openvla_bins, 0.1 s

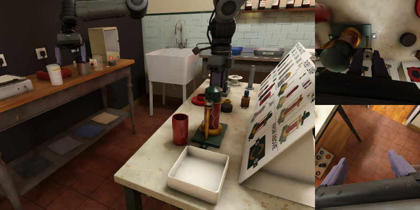R -381 -195 884, 15 97 -18, -98 12 -18, 94. L 223 -65 742, 4 91 40, 63 -34 70, 24. Base. Camera 415, -4 -91 -40

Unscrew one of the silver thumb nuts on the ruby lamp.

128 128 128 128 128 128 255 128 128 128 126 87 110 49 128 128 128
